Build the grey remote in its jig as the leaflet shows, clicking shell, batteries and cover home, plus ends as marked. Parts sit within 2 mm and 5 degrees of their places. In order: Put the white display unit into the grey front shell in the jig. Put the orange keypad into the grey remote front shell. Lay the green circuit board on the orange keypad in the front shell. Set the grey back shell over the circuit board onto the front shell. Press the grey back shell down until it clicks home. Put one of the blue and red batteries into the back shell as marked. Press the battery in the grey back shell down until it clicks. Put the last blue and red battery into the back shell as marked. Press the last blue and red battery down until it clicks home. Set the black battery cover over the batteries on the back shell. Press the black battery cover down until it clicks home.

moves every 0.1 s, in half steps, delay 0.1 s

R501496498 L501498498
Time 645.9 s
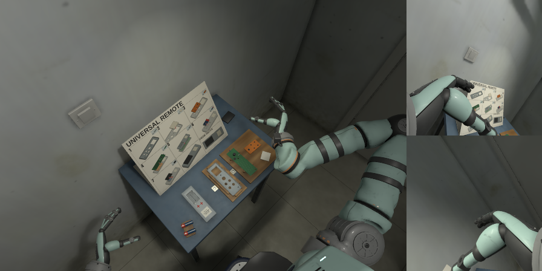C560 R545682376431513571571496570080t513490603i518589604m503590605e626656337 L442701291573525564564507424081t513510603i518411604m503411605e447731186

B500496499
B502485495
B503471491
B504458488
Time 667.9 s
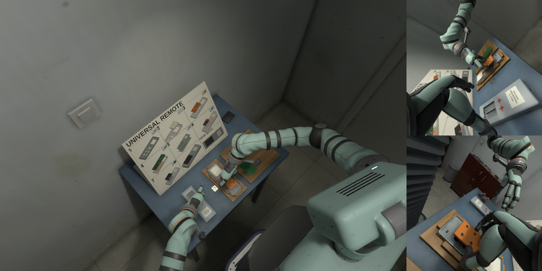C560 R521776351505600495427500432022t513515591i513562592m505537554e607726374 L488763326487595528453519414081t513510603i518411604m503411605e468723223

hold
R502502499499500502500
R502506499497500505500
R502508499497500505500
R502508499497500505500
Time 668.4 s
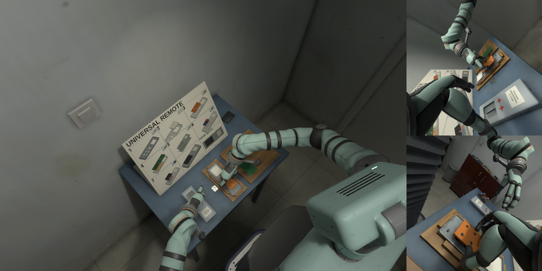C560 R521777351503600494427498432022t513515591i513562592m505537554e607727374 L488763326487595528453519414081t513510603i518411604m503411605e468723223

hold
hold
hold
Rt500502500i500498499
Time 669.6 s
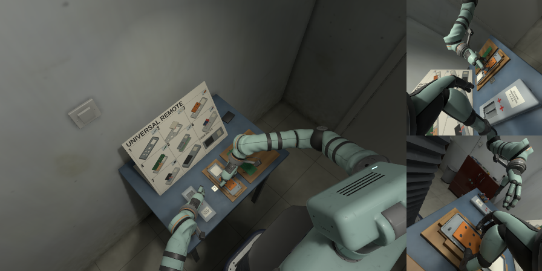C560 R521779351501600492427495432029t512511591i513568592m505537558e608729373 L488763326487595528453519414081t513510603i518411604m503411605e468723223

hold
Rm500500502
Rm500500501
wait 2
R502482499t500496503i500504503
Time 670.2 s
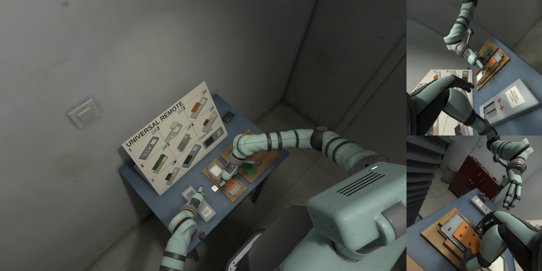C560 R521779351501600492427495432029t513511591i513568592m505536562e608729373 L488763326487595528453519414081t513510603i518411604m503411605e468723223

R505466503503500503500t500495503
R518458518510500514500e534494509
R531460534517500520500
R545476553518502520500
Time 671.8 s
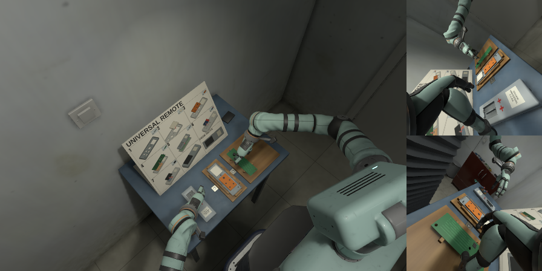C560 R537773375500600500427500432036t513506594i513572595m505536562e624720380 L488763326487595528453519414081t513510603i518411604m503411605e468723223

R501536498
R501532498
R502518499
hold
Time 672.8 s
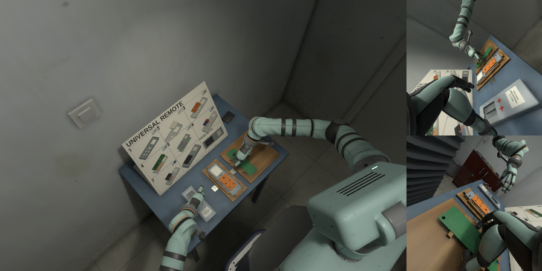C560 R538780375500600500427500432030t513509592i513569593m505536562e623724377 L488763326487595528453519414081t513510603i518411604m503411605e468723223

Rt501505499i501496499
Rt501505500i501495500
Rt500501500i500499500
Rt500502499i500497499m500500499
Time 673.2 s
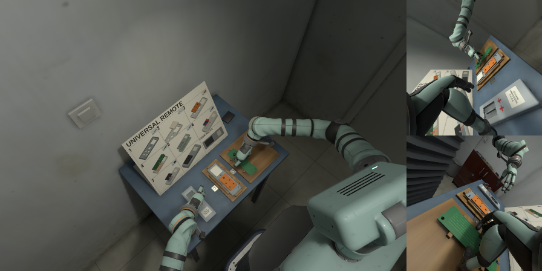C560 R538780375500600500427500432025t513513591i513566592m505536562e623724377 L488763326487595528453519414081t513510603i518411604m503411605e468723223

Rt500503500i500496499m500500497
Rt500504499
Rm500500497
Rm500500497
hold
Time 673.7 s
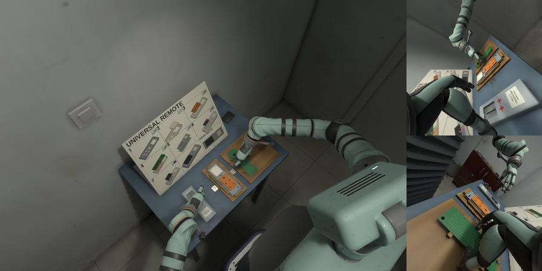C560 R538780375500600500427500432025t513513591i513566591m505536559e623724377 L488763326487595528453519414081t513510603i518411604m503411605e468723223

R501492498m500500497
R501480498
R493460492502500506500
R483442478506500513500i501495499m500501499
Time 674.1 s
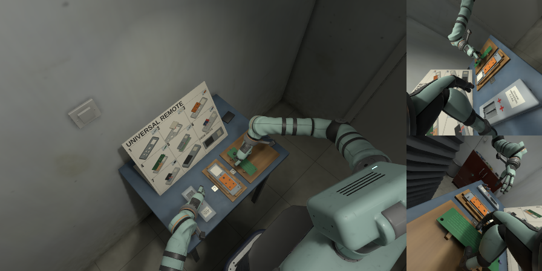C560 R537777374500600500427500432025t513514590i513566592m505537555e623723378 L488763326487595528453519414081t513510603i518411604m503411605e468723223

R470444463509500516500
R453460447510500520500
R445480441501500510500
R446498445489500491500
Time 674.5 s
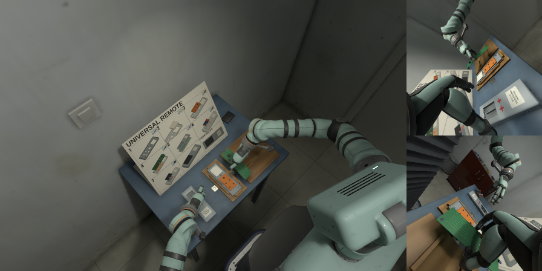C560 R529768365488599506427495432025t513514590i513566592m505537555e623722378 L488763326487595528453519414081t513510603i518411604m503411605e468723223

R451514456483500478500
R460522464482500476500
R473524473485500479500
R487524483490500488500
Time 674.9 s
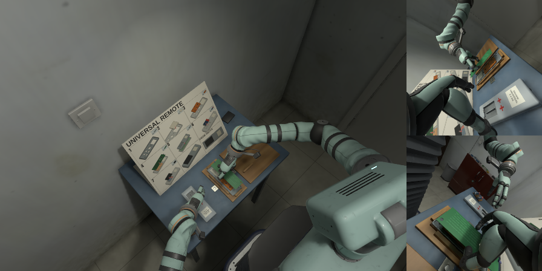C560 R519772356503600494426498433025t513514590i513566592m505537555e607723377 L488763326487595528453519414081t513510603i518411604m503411605e468723223

R496516493496500495500
R499506498
hold
hold
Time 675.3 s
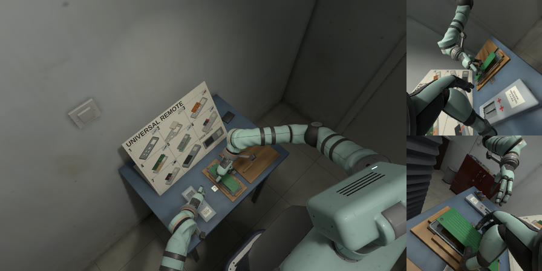C560 R517775355507599491426500432025t513514590i513566592m505537555e602724375 L488763326487595528453519414081t513510603i518411604m503411605e468723223

hold
R502504499501500502500
R502510499504500505500
R502512499504500505500
R502512499504500505500
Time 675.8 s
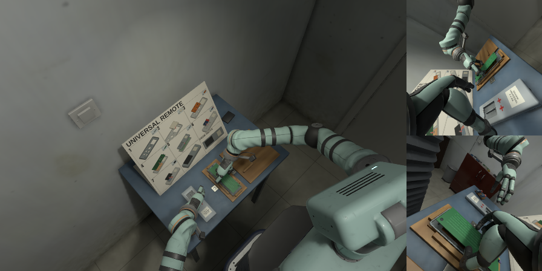C560 R517777355505600493426499432025t513514590i513566592m505537555e602725375 L488763326487595528453519414081t513510603i518411604m503411605e468723223

R502506499
hold
hold
Rt500501500i500497499
Rt500501500i500499500
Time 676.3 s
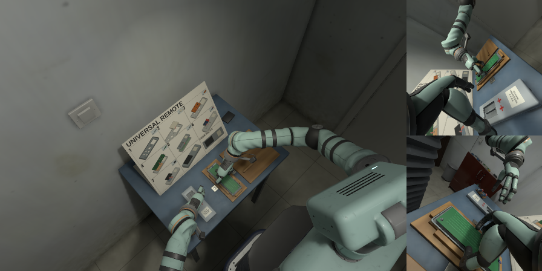C560 R517779355504600494426499432025t513514590i513566592m505537555e603727374 L488763326487595528453519414081t513510603i518411604m503411605e468723223

Rt499499500i500501500
Rt498498500i500502500
Rt500497500i500503500
Rm500499503
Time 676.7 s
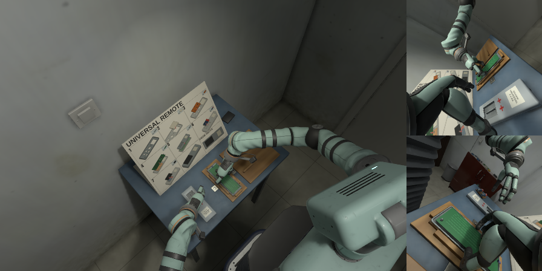C560 R517779355504600494426499432027t512512591i513567592m505537555e603727374 L488763326487595528453519414081t513510603i518411604m503411605e468723223

Rm500500505
Rt500499500m500500505
Rm500500504
Rm500500503
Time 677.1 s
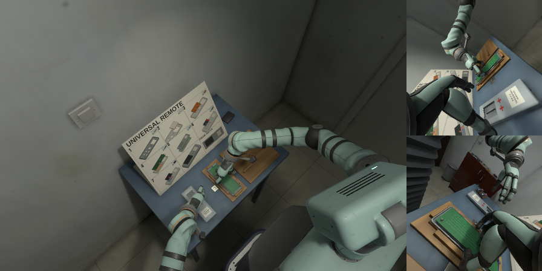C560 R517779355504600494426499432030t513510591i513569592m505537559e603727374 L488763326487595528453519414081t513510603i518411604m503411605e468723223

hold
hold
R502484499 L502486499499506502500t500495501i500505501m500505500
R504470501501502502500 L502478499497516505500
R517456509507504508500 L502484499495534512500i500505501m500505500
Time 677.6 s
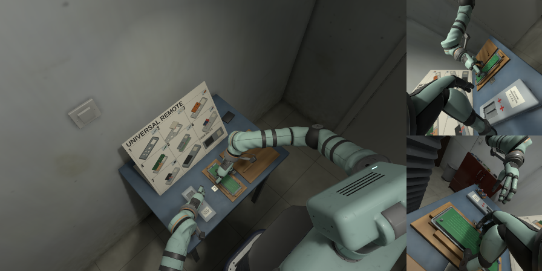C560 R517778355504600494426499432030t513510591i513569592m505537562e603726374 L488762326487595528451518415081t513509604i518412605m503411605e467722223

R530450518513508517500e556494512 L502496501493550517500t500495500i500504500m500505500
R539462524515510523500 L503502503491560519500t500486502i500509502
R542476529516512526500 L504502501489564520500t500498500i500501500m500502500
R548482534516514526500 L504502501487564521500t500487501i500507501m500505500
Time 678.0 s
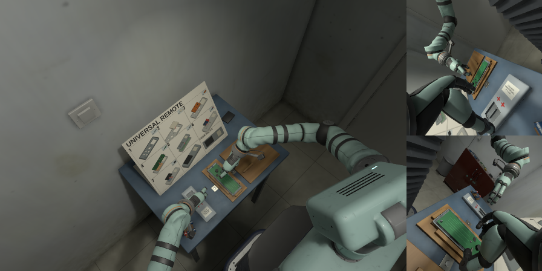C560 R522769359492600503423496436030t513510591i513569592m505537562e615725377 L488762326486595528423507436070t513501605i518420606m504418605e461714230

R555484538516516524500 L502504501490564522500t501473498i499517500m500510500
R564482547512520519500 L502506501489566520500t500500499i500499500m500501500
R573482555508522514500 L502504501487564521500t500513499i500492499m500496500
R573484555506522507500 L502504501487564521500
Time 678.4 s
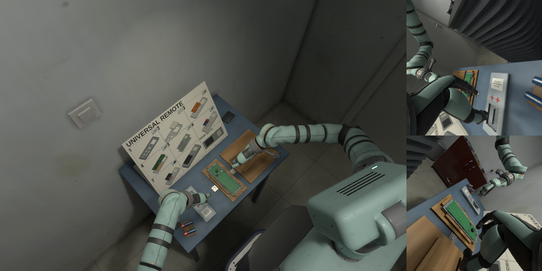C560 R534765368476596516417488446030t513510591i513569592m505537562e635724374 L488763326485595528402490481042t513483605i517431607m504425605e459709242

R566484551502520499500e560472492 L502504501487564521500
R547488538499514496500 L502504499488562522500i500498499
R527492521499510496500 L502504499488562522500
R511494509 L502504499487564521500
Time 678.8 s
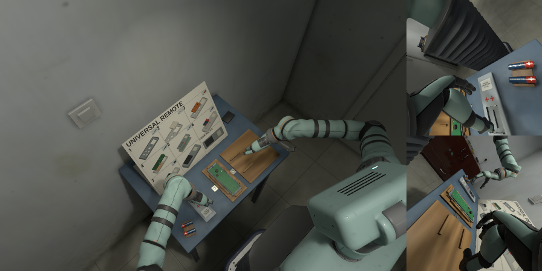C560 R548762380476595521410487458030t513510591i513569592m505537562e650718372 L489765327483595527408475531069t513501605i518420606m504419605e460706255

R502496501 L502506499485564521500
R501496498500500500500 L502506499485562521500
L502504499487562519500
L502504499487564519500
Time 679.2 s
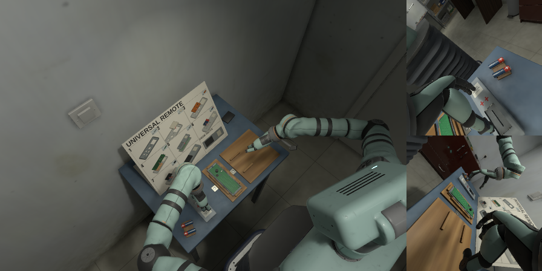C560 R549762381478595522409488460030t513510591i513569592m505537562e651717372 L489767327481595526440468573070t513502605i518419605m504419605e464703268

R499498498 L504504501485564521500
L502504501485562521500
L502504499485562521500
L502504499485562519500
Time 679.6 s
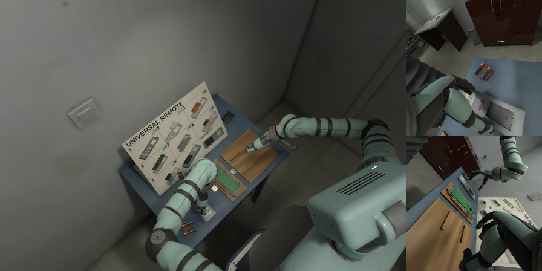C560 R549762381478595522409488460030t513510591i513569592m505537562e651717372 L489768328480595525487472595070t513502605i518419605m504419605e469701277

L502504499485564519500
L501506498485564519500
L501506498485562519500e515516508
L502504499488554516500
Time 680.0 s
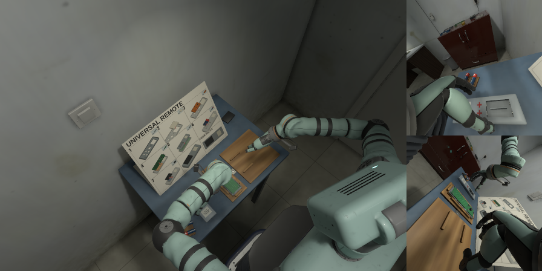C560 R549762381478595521409488460030t513510591i513569592m505537562e651717372 L489770328478594524538485591070t513502605i518419605m504419605e473701282

L502502499489544514500
L499502498491538511500
L499500498493532511500
L501500498495518506500
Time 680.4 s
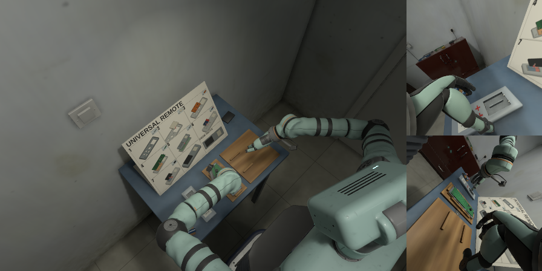C560 R549762381478595521409488460030t513510591i513569592m505537562e651717372 L490771329477594524569499572070t513502605i518419605m504419605e475704283

hold
hold
hold
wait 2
R499496496 L501494496
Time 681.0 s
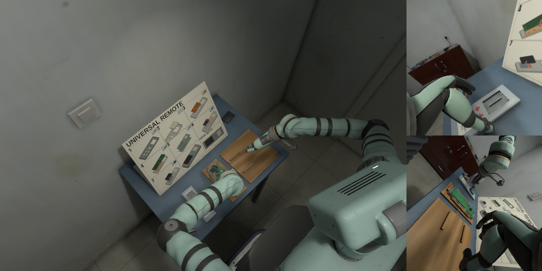C560 R549762381478595521409488460030t513510591i513569592m505537562e651717372 L490771329476594524575502566070t513502605i518419605m504419605e475704283

hold
R499496496 L499496496
hold
hold
L499508498
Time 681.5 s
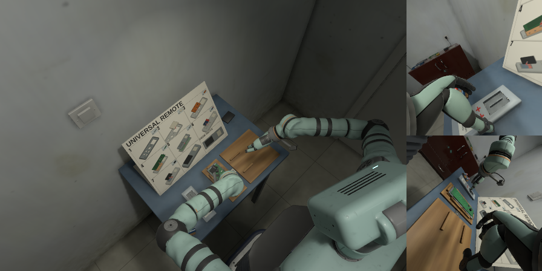C560 R549762381478595521409488460030t513510591i513569592m505537562e651717372 L490771328476594524575502566070t513502605i518419605m504419605e475704283

L499520498
L499530496
L499536498
L501530498
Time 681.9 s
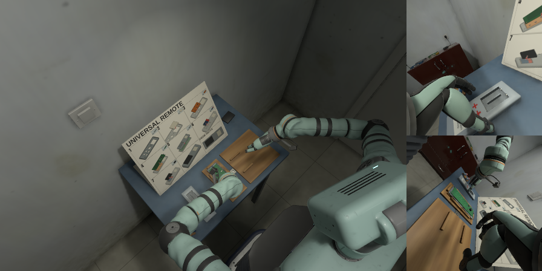C560 R549762381478595521409488460030t513510591i513569592m505537562e651717372 L489777328476594524575502566070t513502605i518419605m504419605e476708282

L501518496
L499506496
L499502498
L499502498
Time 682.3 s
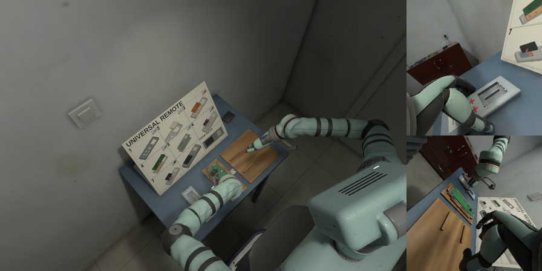C560 R549762381478595522409488460030t513510591i513569592m505537562e651717372 L490780328476594524575502566070t513502605i518419605m504419605e477711281

L499502498502500499500m499500501
hold
Lt500499500i500503500m499504501
L499498498t500493500i500509500m499510501
L499494498t500490500i500512500m499513501
Lt500490499i500512500
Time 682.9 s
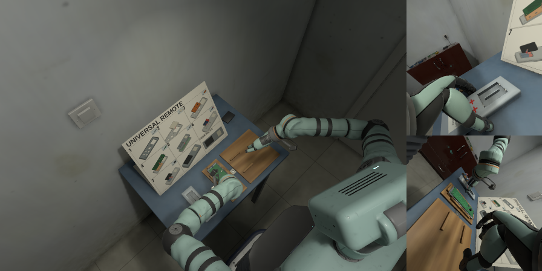C560 R549762381478595521409488460030t513510591i513569592m505537562e651717372 L489780328475594524575503566062t513498605i518425605m504422605e478711281

Lt500491500i500505500m500505500
Lt500501500i500501500m500501500
Lt500491500i500506500m500504499
Lt501480498i500514499m500507499
Lt502471495i500519497m500510498
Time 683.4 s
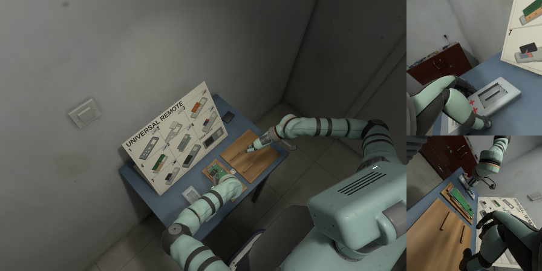C560 R549762381478595521409488460030t513510591i513569592m505537562e651717372 L489780328476594524575502566052t513494605i518430605m503429605e477711281

L499494498
L499482498t502471495i499519497m500511498
L501466498
L504450499503492497500
